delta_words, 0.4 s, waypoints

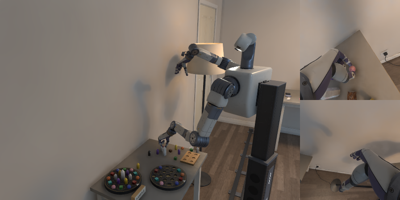R 252 314 1724, 0 100 0, -66 0 75, 96, tips 15 -12 123, 21 106 124, 4 106 125, -13 107 122, -28 104 102. L 92 863 1520, 0 100 0, 92 0 -40, 8, tips 15 -30 124, 15 -63 125, 7 -43 70, -10 -40 62, -21 -39 56. Camera 886, -1 30 95, 100 2 0

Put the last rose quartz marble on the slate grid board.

R right 0 L right 4 up 35 near 18 ccw 2 close 8t501493498i501508498m500500495r500500496l500500497
